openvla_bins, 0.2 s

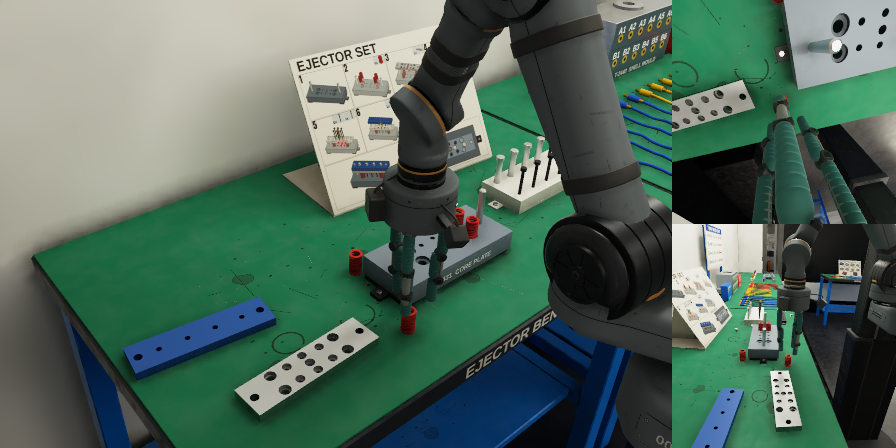R 111 103 1008, 0 83 56, 36 -52 77, 44. Base. Camera 722, 0 -83 -56

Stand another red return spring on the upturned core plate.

127 130 129 128 128 128 87 128 128 128
